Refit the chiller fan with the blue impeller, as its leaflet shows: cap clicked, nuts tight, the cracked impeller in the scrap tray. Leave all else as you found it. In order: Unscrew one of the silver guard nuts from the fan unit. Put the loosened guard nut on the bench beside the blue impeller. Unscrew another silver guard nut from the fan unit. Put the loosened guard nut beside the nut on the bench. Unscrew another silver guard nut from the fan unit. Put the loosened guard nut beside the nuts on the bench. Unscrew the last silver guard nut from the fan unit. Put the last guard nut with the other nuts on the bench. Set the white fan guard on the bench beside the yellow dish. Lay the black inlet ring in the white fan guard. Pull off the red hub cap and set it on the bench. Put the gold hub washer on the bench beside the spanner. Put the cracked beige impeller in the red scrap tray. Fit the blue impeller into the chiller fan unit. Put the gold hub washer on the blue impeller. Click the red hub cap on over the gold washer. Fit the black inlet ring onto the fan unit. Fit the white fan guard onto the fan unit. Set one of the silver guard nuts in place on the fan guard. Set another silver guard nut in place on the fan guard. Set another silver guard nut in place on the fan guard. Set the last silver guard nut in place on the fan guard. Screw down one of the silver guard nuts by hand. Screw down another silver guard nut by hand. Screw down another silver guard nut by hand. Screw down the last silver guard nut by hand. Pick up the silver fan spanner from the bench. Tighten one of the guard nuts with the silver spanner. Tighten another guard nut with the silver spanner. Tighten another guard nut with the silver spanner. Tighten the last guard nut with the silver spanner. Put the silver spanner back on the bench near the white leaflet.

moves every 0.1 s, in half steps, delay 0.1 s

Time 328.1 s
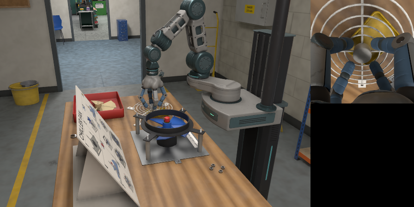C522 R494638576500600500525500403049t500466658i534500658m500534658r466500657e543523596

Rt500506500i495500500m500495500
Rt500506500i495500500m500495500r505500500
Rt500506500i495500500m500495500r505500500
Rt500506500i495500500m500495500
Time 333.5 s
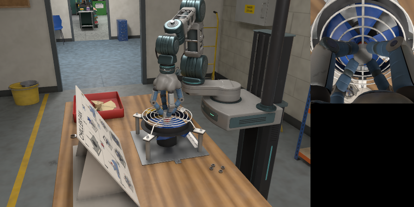C522 R509614503500600500525500403028t500478657i524500657m500525657r477500657e539523564

Ri457501467m501456468r541501469
Ri457501467m501456468r541501469
Ri457501468m501456469r541501470
Ri457501467m501456468r541501469
Rt500527485i459501470m501458471r540501472
Rt500514494i478501489m501478489r521501489
Rt500499500i501500500m500501500r499500500
Rt500498500i502500500m500502500r498500500
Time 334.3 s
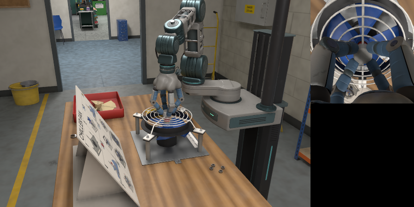C522 R509614503500600500525500403029t500477657i524500657m500525657r477500657e539523564

Rt500496500i504500500m500504500r496500500
Rt500493500i506500500m500506500r494500500
Rt500492500i506500500m500506500r493500500
Rt500495500i504500500m500502500r496500500
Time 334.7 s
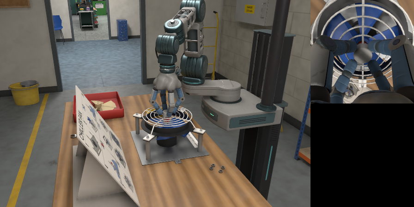C522 R509614503500600500525500403042t500470657i530500658m500532658r470500657e539523564

Ri501500500
R500486500
R500464500
R500464500
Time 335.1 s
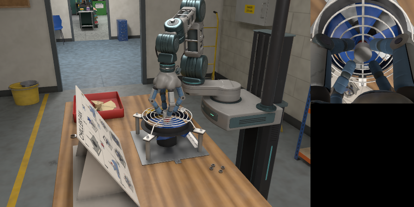C522 R509611503500600500525500403044t500468657i532500658m500532657r468500657e540523565

R500482500
hold
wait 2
Rt500496502i506500502m500504502r494500502
Rt500480505i527500505m500520505r474500506
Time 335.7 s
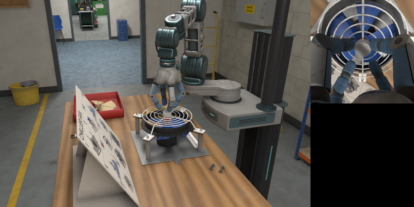C522 R509608503500600500525500403044t500468657i532500658m500532657r468500657e540523565

Rt500463505i560500500m500542505r444500501
Rt500451500i573500488m500554499r421500484
Rt500458495i566500477m500545495r431500476
Rt500474494i541500479
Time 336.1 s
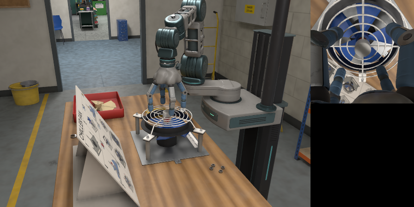C522 R509608503500600500525500403114t500433663i581500661m500566663r420500661e540523565

Rr482500488
Rt500496499i510500493r493500494
Rt500499500m500500499
R500490500t500513500m500488500
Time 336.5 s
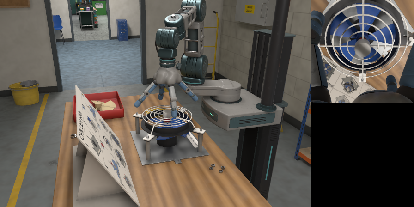C522 R509608503500600500525500403160t500407657i623500639m500593658r377500639e540523565

R500478500t500512500
R504464496501494501500t500511500m500488500
R511456489501486501500t500511500m500489500
R523458472500480500500t500512500m500489500
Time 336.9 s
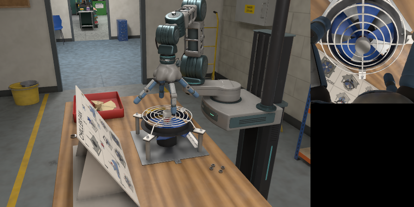C522 R510603503499600500528500404141t500420658i624500638m500580658r376500638e541522566

R536468456500476500500t500511500m500489500
R544482445500476500500t500511500m500489500
R549494438500476500500t500511500m500489500
R550504437501476499500t500511500m500489500
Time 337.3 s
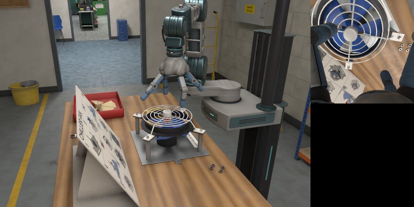C522 R516597495499600500542500409117t500432658i624500638m500569658r376500638e542522562

R551510438501476499500t500511500m500489500
R550516440500476500500t500512500m500489500
R548520441497476500500t500512499m500489500
R548524441499478499500t500512488m500488496
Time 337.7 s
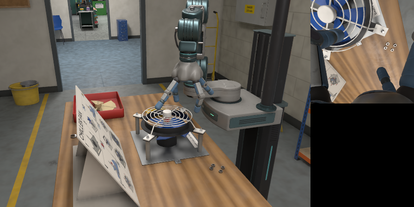C522 R528599480500600501559501419087t500449658i624500638m500555658r376500638e543524548

R547526440500478500500t500512479m500487487
R547530442500476500500t500513473m500488480
R544534445497476500500t500511480m500487473
R541540448497476500500t500511490m500489480
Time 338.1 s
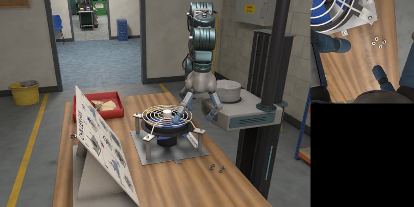C522 R539605467500600501572501431054t500466634i624500638m500539644r376500638e545526536

R541546451500476500500t500510497m500489488
R534556458500478500500t500513499m500491495
R526564469497478500500t500506499m500488498
R513570485497484500500t500505499m500489499
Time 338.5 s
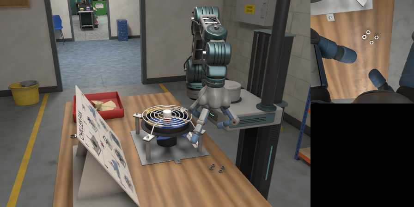C522 R546616457499600501583501444028t500479628i624500638m500526628r376500638e548530525

R506574494t500502499m500497498
R500574500500498500500t500507496i497500503m500493494r503500503
R499568501t500501499i499500500m500497498r501500500
R499558501t500503497i497500503m500491495r503500503
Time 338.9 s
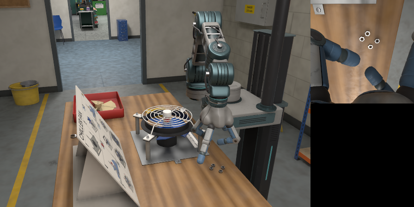C522 R548632456499600501586501449014t500485625i623500639m500518624r377500639e548534519

R500550500t500500502i501500499m500501502r499500499
R499540501t500504499i498500501m500497499r502500501
R499532501t500499502i501500499m500501503r499500499
R499520501t500498502i502500498m500502504r498500498
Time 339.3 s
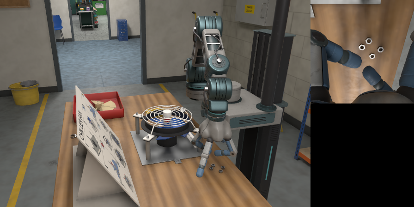C522 R547642456499600501586501449009t500486625i622500640m500514624r378500640e548537515

R501508501
Rm500502502
hold
hold
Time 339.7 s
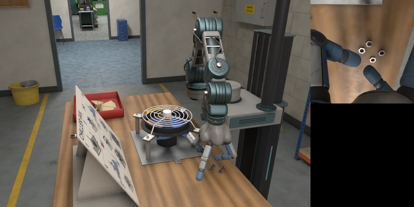C522 R548644456499600500586501449013t500484627i624500638m500516627r376500638e548538515

R499526499499488499500e494520494
R497552497499476499500e494528483
R497558497499482499500
R501546499
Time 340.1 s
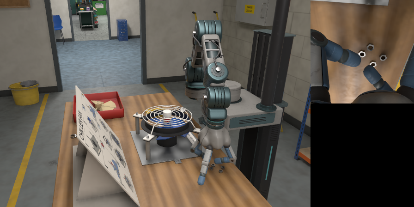C522 R547649456500600500590500456013t500484627i624500638m500516627r376500638e547541513

R501526501500498500500
Ri498500502r502500502
Ri496500504
R499510501500500500500r505500505
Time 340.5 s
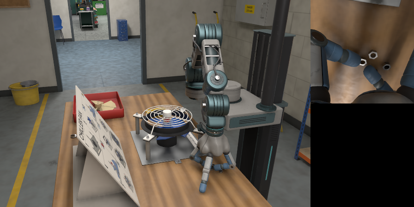C522 R547655455500600500591500459013t500484627i628500634m500516627r372500634e547543511

Ri494500506
Rr506500506
Rt500505500i495500505m500495500r504500504
R500510503i496500504r503500503
Rt500505500m500495500
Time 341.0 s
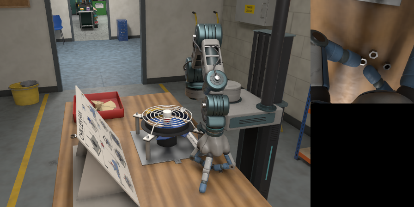C522 R547655455500600499591499459007t500487627i628500634m500513627r373500635e547543511

Rt500505500m500495500
Rt500500499m500499500
Rt500502497i495500505m500496496r504500504
Rt500504495i493500507m500493493r507500507
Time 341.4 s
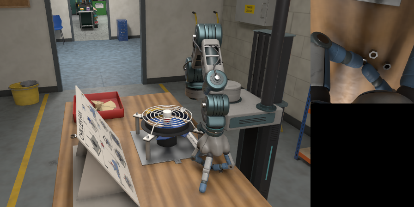C522 R547655455501600499591499459005t500488628i628500634m500512628r373500635e547543511

Rt500506495m500491492
hold
hold
Ri503500497m500494495r497500497
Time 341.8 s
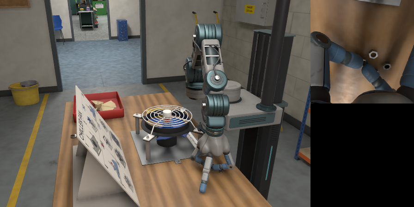C522 R547654455500600499591499459004t500489627i628500635m500512628r373500635e547543511

hold
Rt500505496
Rr498500498
R500508503m500494496
Rm500496498
hold
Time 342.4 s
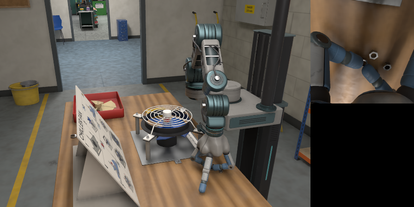C522 R547655456501600499591499459005t500489627i630500631m500513627r370500631e547543511

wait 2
R500484503
R500454503
R500414500
R500388500t500502498m500494494
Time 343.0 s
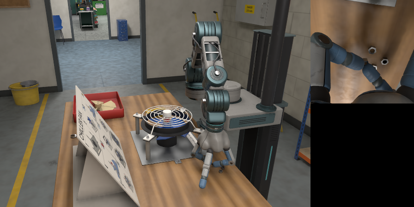C522 R547645456500600499591499459003t500492625i630500631m500514630r370500631e547539515

R500372500t500501500
R500368506501496501500
R496374527501480501500
R487390555503462503500
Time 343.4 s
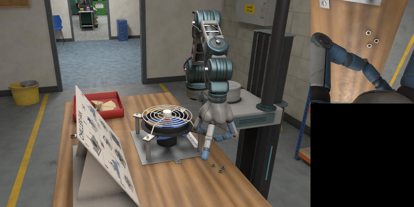C522 R547619458500600499594500465003t500491625i630500631m500514630r370500631e548530527

R477426590504450504500
R475468614506446503500
R478518603507446504500
R482556576507450504500
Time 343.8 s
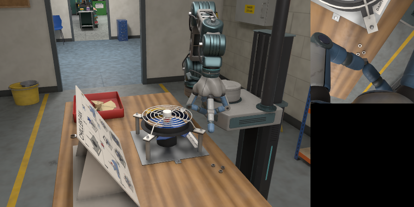C522 R543609476497600500600503497004t500491625i630500631m500514630r370500631e546525543

R491568540506466503500
R497558514503486500500
R499532504
hold
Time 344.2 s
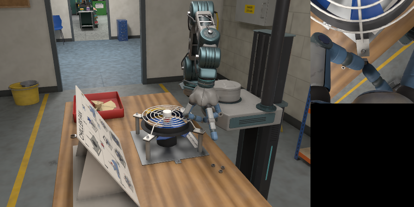C522 R541622484496600503598504518004t500491626i630500631m500514630r370500631e546525546

R501500501
hold
hold
R499516499
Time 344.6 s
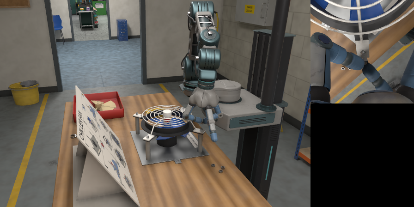C522 R541623484496600503598504517004t500491626i630500631m500514630r370500631e546525546

R499530499
R500524497
hold
hold
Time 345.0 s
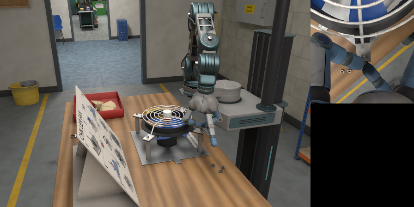C522 R541627483496600503598504517004t500491626i630500631m500514630r370500631e545526544

hold
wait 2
R499498501500498503500
R499500501
R501504501
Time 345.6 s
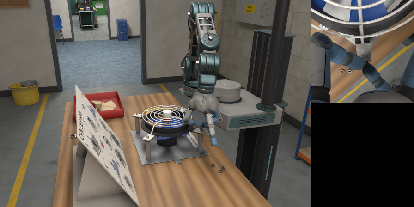C522 R541627483495600502598505518004t500491626i630500631m500514630r370500631e546526544

R500506500
R500506500
R499506501
R499506501
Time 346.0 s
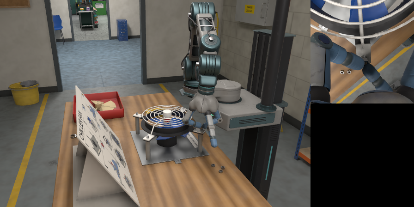C522 R541628483495600503598505518004t500491626i630500631m500514630r370500631e546526544

R500506500
R500508500
hold
R500498500
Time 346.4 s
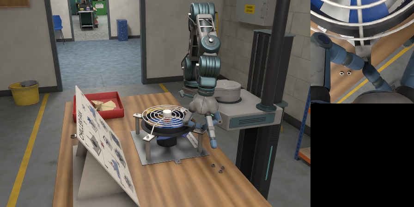C522 R541629483495600502598505518004t500491625i630500631m500514629r370500631e546526543

hold
hold
hold
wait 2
R500498500m500496496
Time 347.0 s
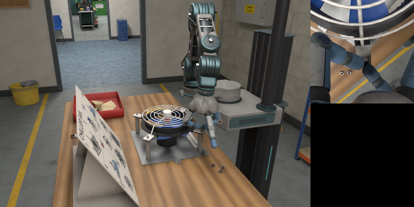C522 R541629483495600503598505518004t500491626i630500631m500514629r370500631e546526543

Rt500501500m500499499
Rt500499500m500501500
Rt500496500m500504500
Rt500495500m500505500
Rt500495500i498500503m500503499r502500503
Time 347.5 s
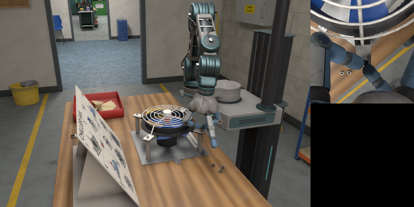C522 R541628483495600503598505518006t500489626i630500631m500515629r370500631e546526543

Rt500497501i496500504m500500499r504500504
Rt500498501i495500505r505500505
R500494500i496500504m500499499r504500504
R500474500
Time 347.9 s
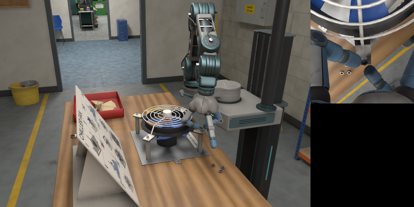C522 R541628483495600503598505518014t500484627i627500635m500517628r374500636e546526544

R500448500500504500500i498500502
R503420494499516499500i499500501
R507410479497530497500
R523436444499548496500r501500501
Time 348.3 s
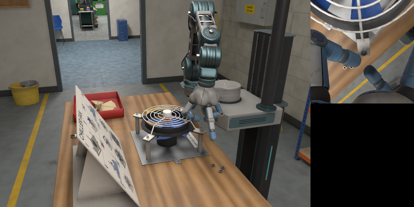C522 R541618483495600502599505513014t500484627i625500637m500517628r375500637e546524548

R536474414499564496500
R542522403499570496500
R536562417496564496500
R520592449497546497500
